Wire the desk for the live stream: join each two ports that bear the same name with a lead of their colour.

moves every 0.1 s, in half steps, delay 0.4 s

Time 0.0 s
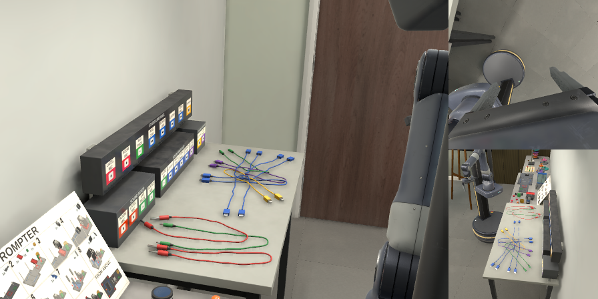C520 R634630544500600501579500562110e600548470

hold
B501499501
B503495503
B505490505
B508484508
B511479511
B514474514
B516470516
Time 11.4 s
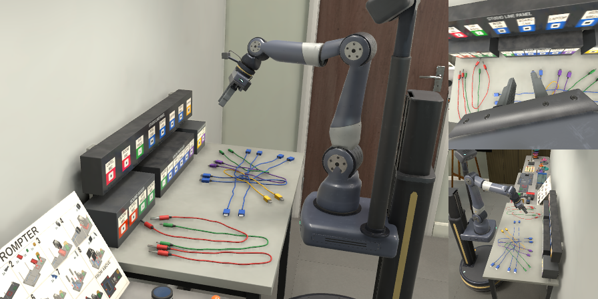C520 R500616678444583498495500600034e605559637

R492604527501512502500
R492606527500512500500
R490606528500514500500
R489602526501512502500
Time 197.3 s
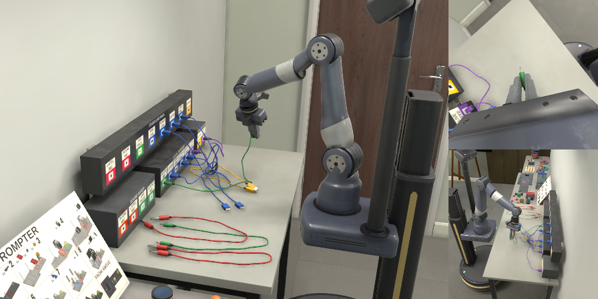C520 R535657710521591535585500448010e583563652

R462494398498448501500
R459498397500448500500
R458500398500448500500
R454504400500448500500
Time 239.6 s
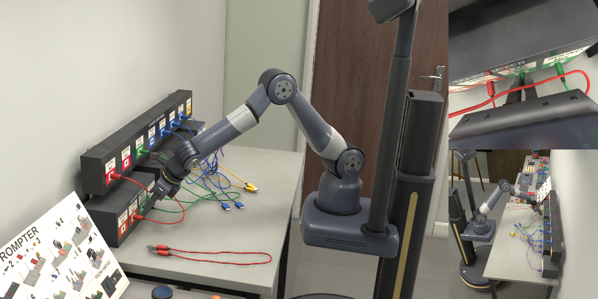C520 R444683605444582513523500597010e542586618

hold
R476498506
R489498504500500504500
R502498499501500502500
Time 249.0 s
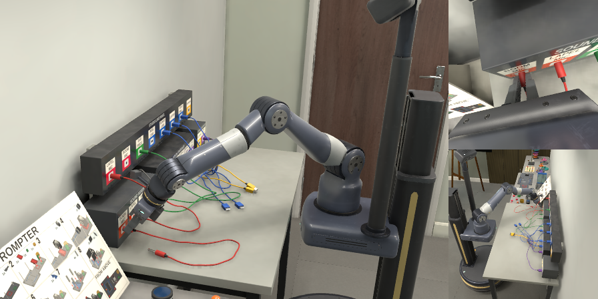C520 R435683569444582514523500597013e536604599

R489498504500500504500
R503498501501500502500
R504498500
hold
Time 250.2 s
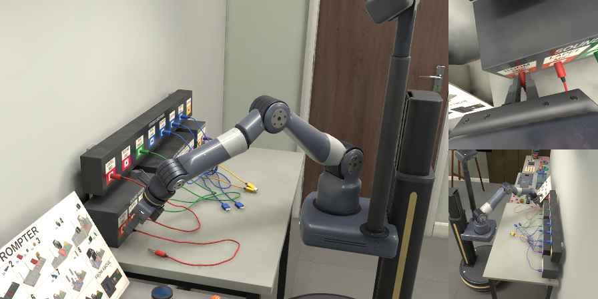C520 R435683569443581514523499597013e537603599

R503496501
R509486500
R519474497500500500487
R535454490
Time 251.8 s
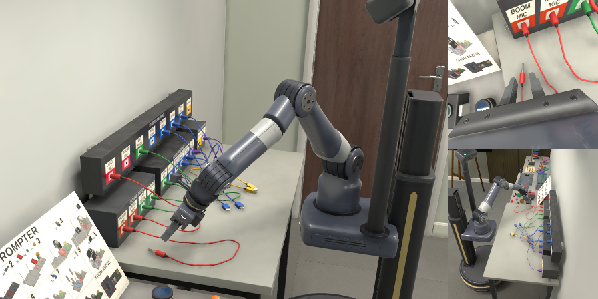C520 R465680553444582513523500597028e553589594

hold
hold
hold
hold
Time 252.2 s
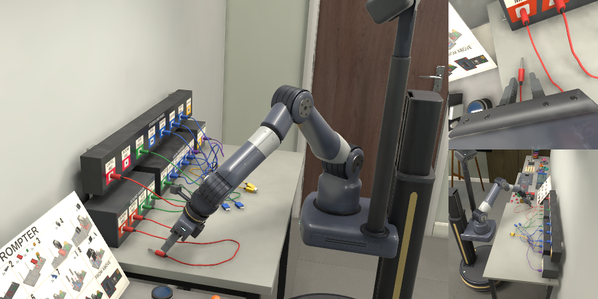C520 R465687552444582513523500597028e551593591

R500486500500502500504
R500474500
R504456498500506500500
R504450495500510500500
R501472493500510500500
R497508495500508500500
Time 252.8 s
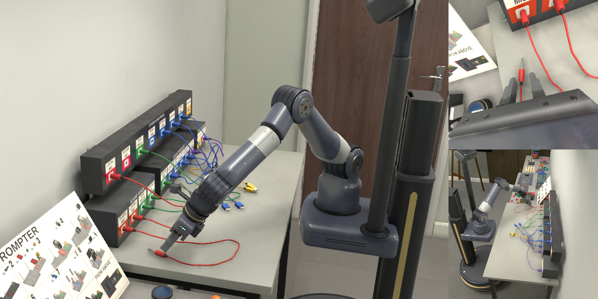C520 R464685552444582514524500597032e551592591

R493532499500508500500
R489540504500508500500
R489532506
R494520506498502501500
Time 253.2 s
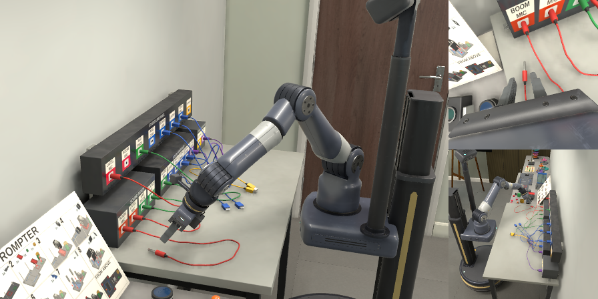C520 R465679551445582517530500595032e553591591

hold
R501502502
hold
hold
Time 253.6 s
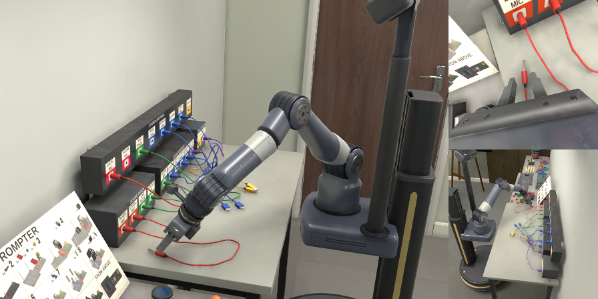C520 R462686551446582519534500594032e550596589

hold
R499508503
R497518504502500499500
R496524505
R496520505
R496516505
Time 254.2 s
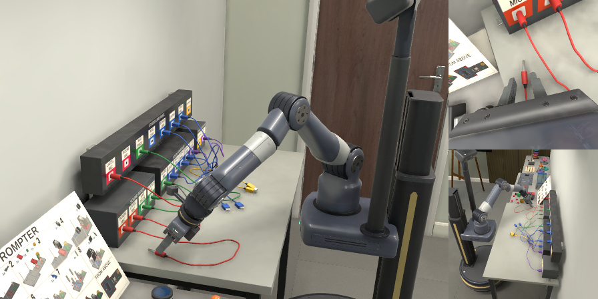C520 R462687551446582519534501594032e549597589

R496508502
hold
hold
R501502502500500500468
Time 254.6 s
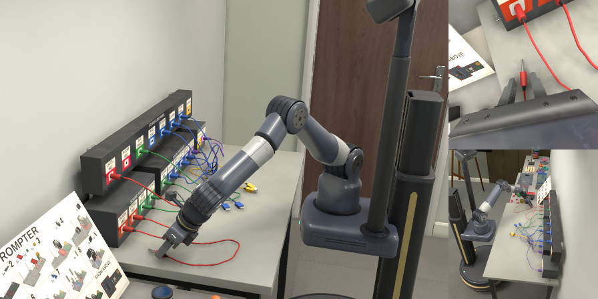C520 R461692552446582520534500594032e547600588

hold
hold
hold
hold
hold
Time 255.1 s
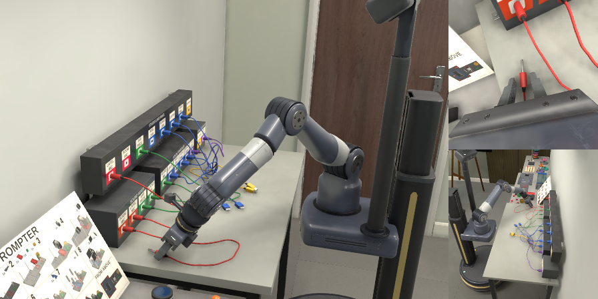C520 R461693552446582520534500594032e547600588

hold
hold
R503488505
R503470510
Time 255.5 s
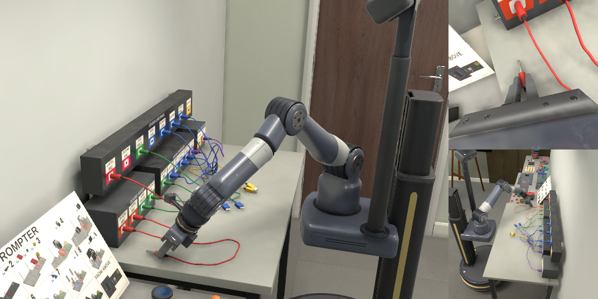C520 R460693552446582519534500594013e547600587

R506440515
R510420522
R516404533500498500500
R519400542500496500500
R521402555500494500500
R520412562500494500500
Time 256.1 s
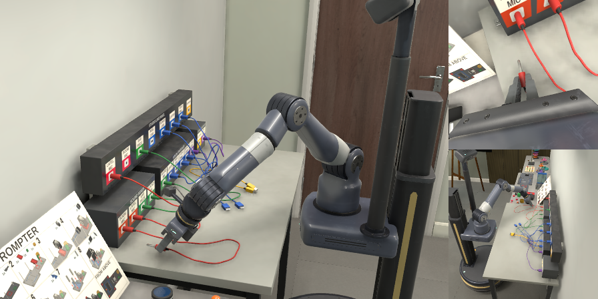C520 R461686553446582520534500594012e549596590

R514420575500494500500
R506428586500494500500
R496442593500496500500
R489452597500496500500
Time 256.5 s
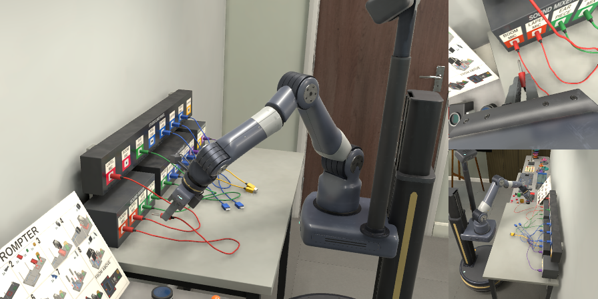C520 R464665562445582518531500595012e557582600

R475460596500494500500
R458466594500494500500
R439484579500496500500
R427500558
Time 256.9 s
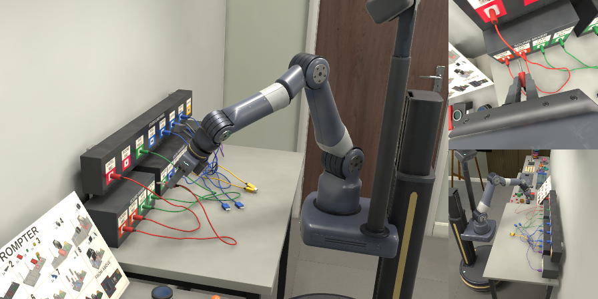C520 R465650580444582515527501596012e565572613

R432510537
R444512524501500502500
R462510514
R477506508
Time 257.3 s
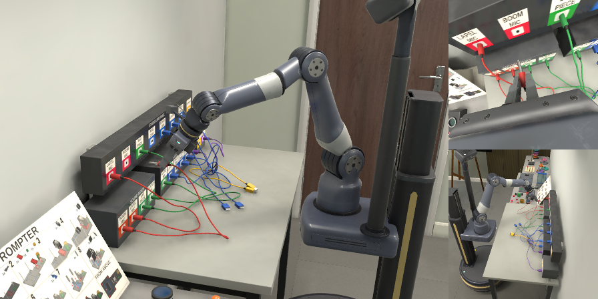C520 R456643599444582512523501597012e564570622

R490502503
hold
hold
hold
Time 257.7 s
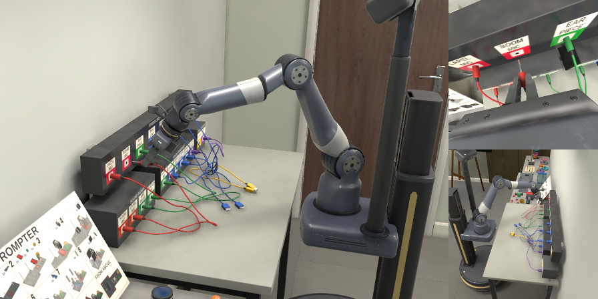C520 R443646605444582513523500597012e554576622

hold
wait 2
R499500503500498500500
R496502505
R492502507
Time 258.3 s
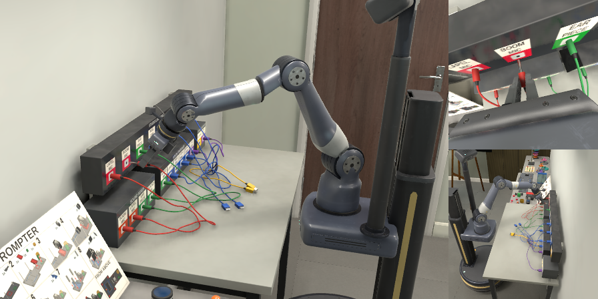C520 R441647605444582513523500597012e553577622

R491498505
R487498505
R483498507
R481498508
R481498506
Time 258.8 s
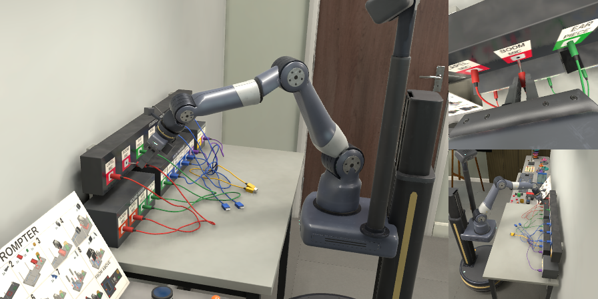C520 R440647606444582512522500598012e552577622

R481498506
R479498507
R477498508500500504500
R476498506
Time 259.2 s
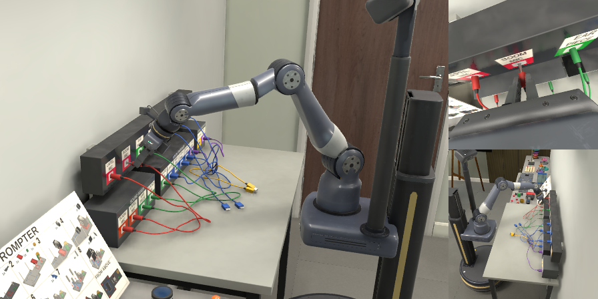C520 R436647607444582512522500598012e549580622

R477498508501500506500
R471498509500498509500
R470498507
R470498507
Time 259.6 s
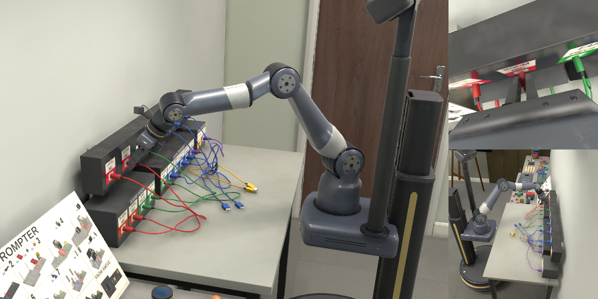C520 R432647608443581513522500597012e545583622

hold
hold
R489498504500498504500
R503498501501500502500
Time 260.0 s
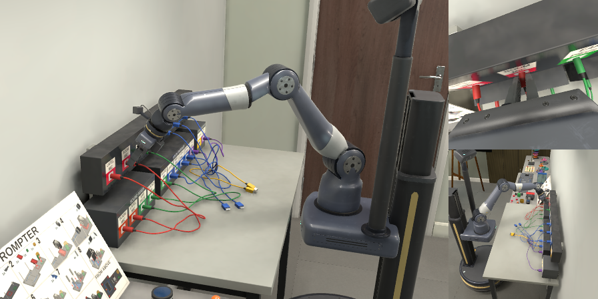C520 R432647608444582513522500597013e544584621

R504498500
R505498502500500500500
hold
hold
hold
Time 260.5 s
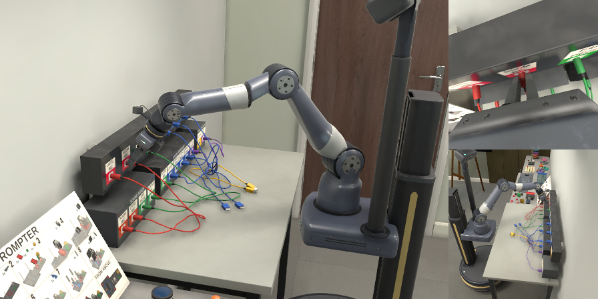C520 R432647608444582513522500597013e545583622

R503498501500500500513
hold
hold
R504496503
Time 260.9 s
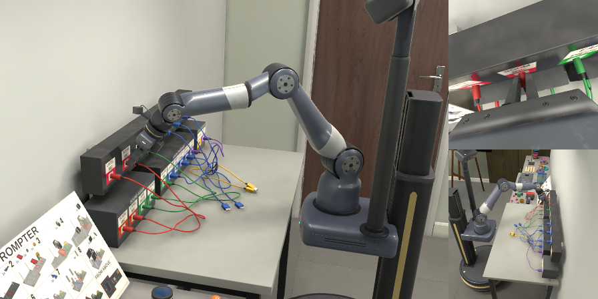C520 R432647608444582513522500597013e545583622

R505490502
R510480501
R523464504500498500508
R544450510500496500500
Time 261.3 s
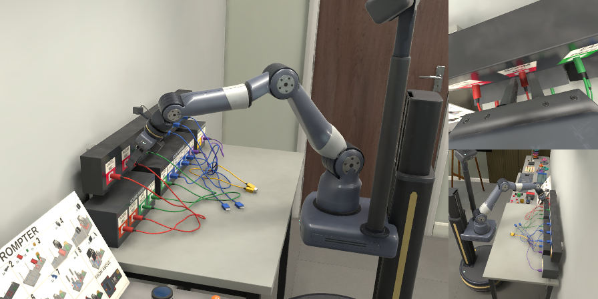C520 R432647608444582513522500597026e545583621

R566448521500488500500
R583462530500474500500
R590476535499460498500
R586486533499452498500
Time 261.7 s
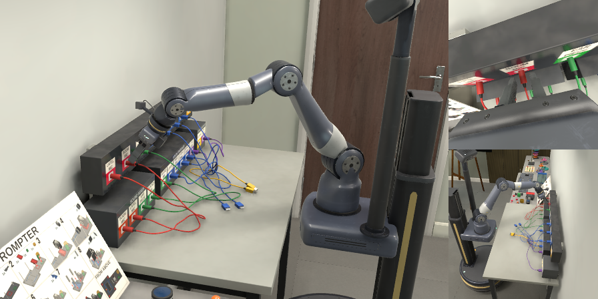C520 R435642608444582513521499598034e548581622

R578492530499448498500
R571498530499446498500
R568500529499446498500
R571502530500446500500
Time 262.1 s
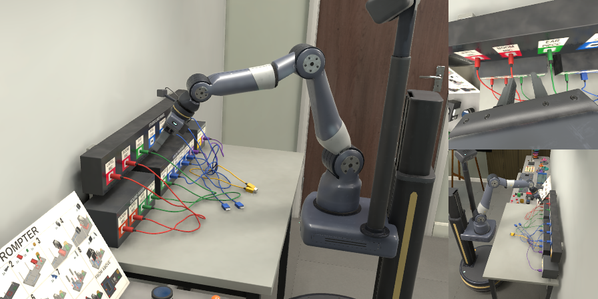C520 R453635615442582499498500600034e565568629

R576504531500442500500
R582508533500436500500
R588514536499432498500
R596524538499426498500
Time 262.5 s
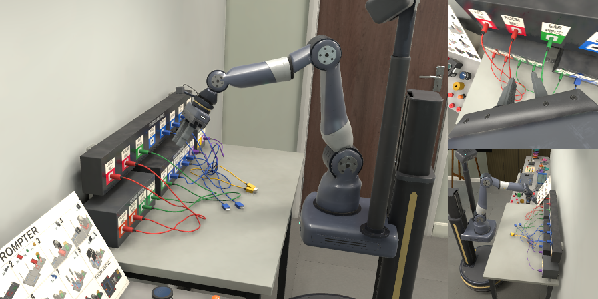C520 R468634621447582477460500591034e579563637

R597536536500422500500
R597552531502418499500
R590568526502418499500
R577582519501420497500
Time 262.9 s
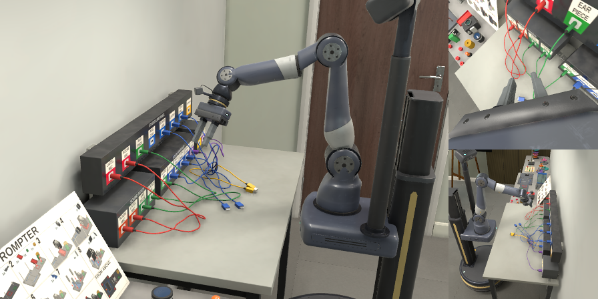C520 R486637629464582455422500563034e586561641

R564592513501422497500
R550600504500426500500
R538602499500438500500
R524596494500456500500
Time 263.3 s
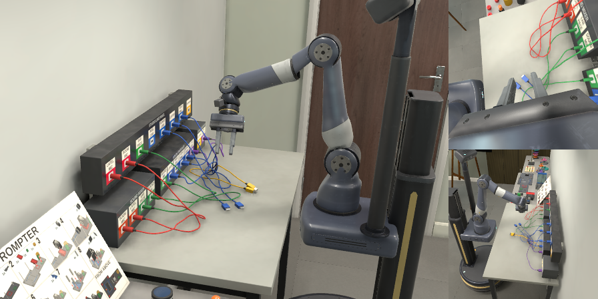C520 R506650636495582443400499507034e582562645

R516586491500472500500
R511570492500486500500
R508548493
R504532495
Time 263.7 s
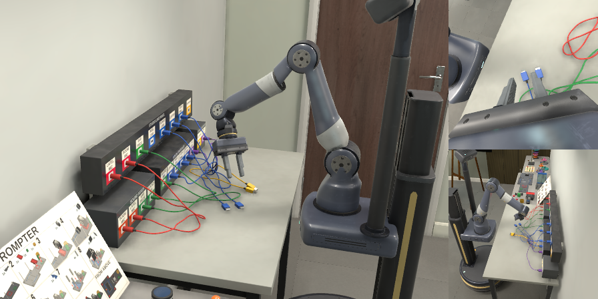C520 R515669637521582446407499463034e566568649

R502518499
R502506499
hold
hold
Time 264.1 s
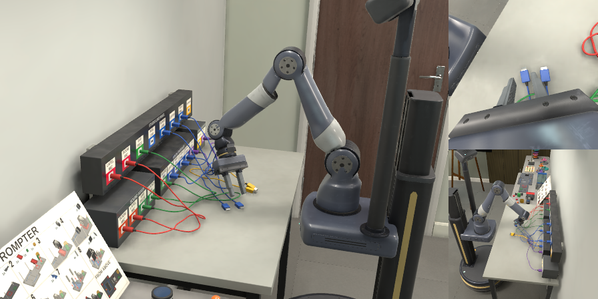C520 R517685635528582449413499450034e556574650

R501498502
hold
hold
hold
R502502499501502502494
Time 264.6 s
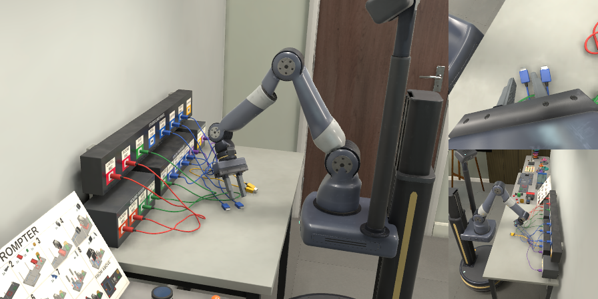C520 R517687635528582450413499451034e554575650

R501504497501504502500
R502510495500504500500
R503516494500504500500
R505520493
R505522493500502500500
R504516495
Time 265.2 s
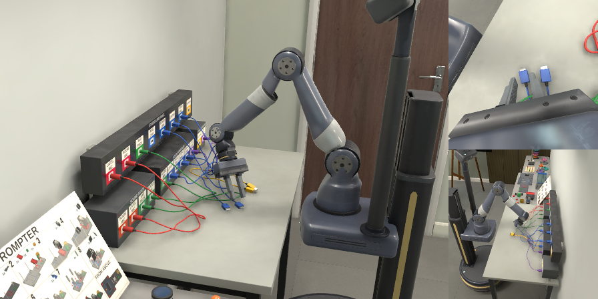C520 R517688634526582449412499452028e555575650

R504510498
hold
hold
R502502499500500500472
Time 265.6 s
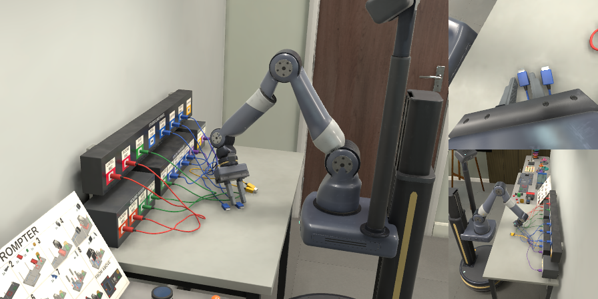C520 R518692633526582449411499454028e552576650

hold
hold
hold
hold
hold
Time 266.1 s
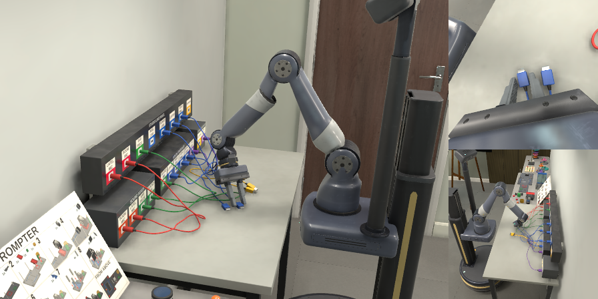C520 R518693632525582449411499454023e552577650

R501490506505500502500
R499474510509500504500
R490450519515504506500
R483432527517514507500
R478430530517538507500
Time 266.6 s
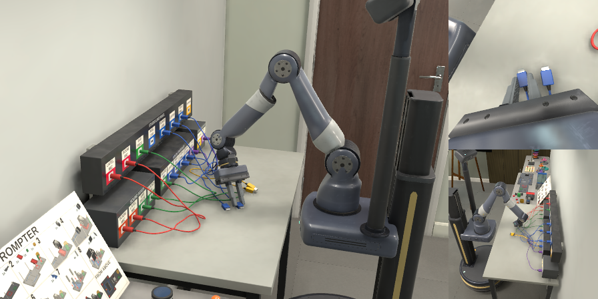C520 R518693632525582449411499454019e552577650

R474436532514562504500
R473446533511574503500
R470456532510576501500
R467464532508578498500
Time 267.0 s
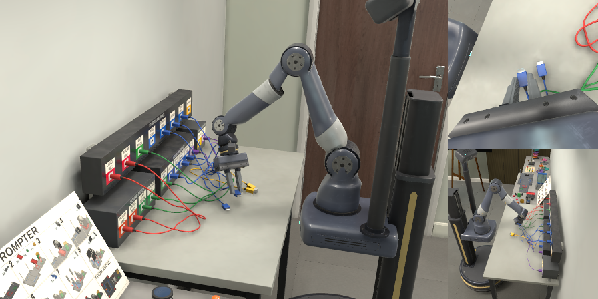C520 R516683636520588456409499458019e561571648

R462468535505578497500
R459472534506578499500
R457476535505580497500
R455480534504578498500
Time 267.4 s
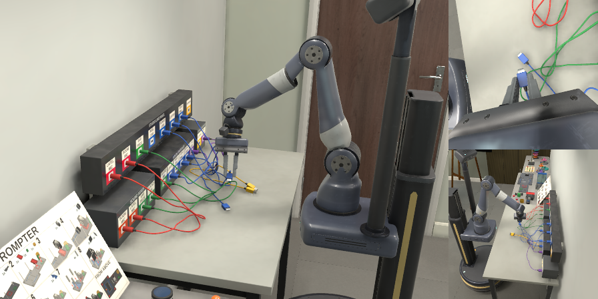C520 R508670644493592462401499517019e575564647

R451488536502578499500
R450494534501578502500
R451498531501578502500
R452502529499576503500
